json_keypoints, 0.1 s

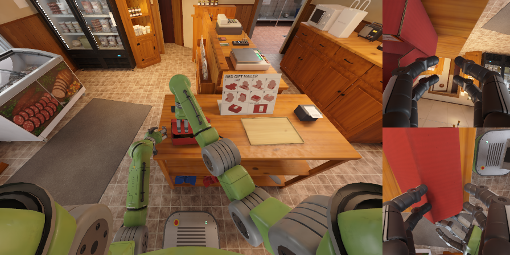R 553 42 1063, 1 0 -100, -100 2 -1, 59, tips 18 -38 146, 18 38 146, -18 38 147, -18 -35 146. L 574 191 981, 84 -10 -53, 4 99 -13, 25, tips 19 21 147, 18 -20 147, -18 -20 146, -18 21 146. Base. Head 0 52. Camera 108 1 1605, 62 0 -79, 0 -100 0
{"right": {"points": [551.6, 43.0, 1182.6, 593.0, 41.8, 1063.1, 513.5, 43.0, 1062.0], "thumb": [18.2, -37.9, 146.1], "index": [18.4, 37.6, 146.5], "middle": [-18.4, 37.7, 146.5], "ring": [-18.4, -35.1, 146.2]}, "left": {"points": [473.3, 203.0, 1044.3, 575.2, 213.3, 977.9, 573.6, 168.6, 983.7], "thumb": [18.6, 20.7, 146.6], "index": [18.4, -20.4, 146.8], "middle": [-18.4, -20.4, 146.3], "ring": [-18.4, 20.6, 146.2]}, "base": [0.0, 0.0, 0.000], "head": [0.000, 0.902]}

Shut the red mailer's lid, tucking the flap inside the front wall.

{"right": {"points": [552.0, 43.0, 1182.2, 593.1, 41.7, 1062.7, 513.8, 43.0, 1061.8], "thumb": [18.2, -37.1, 146.2], "index": [18.4, 37.9, 146.5], "middle": [-18.4, 38.8, 146.4], "ring": [-18.4, -36.3, 146.6]}, "left": {"points": [519.4, 219.9, 1044.6, 615.9, 213.8, 970.0, 612.2, 170.2, 982.6], "thumb": [18.6, 21.3, 146.8], "index": [18.4, -20.7, 146.9], "middle": [-18.4, -21.1, 146.3], "ring": [-18.4, 20.7, 146.1]}, "base": [0.1, -0.1, 0.000]}
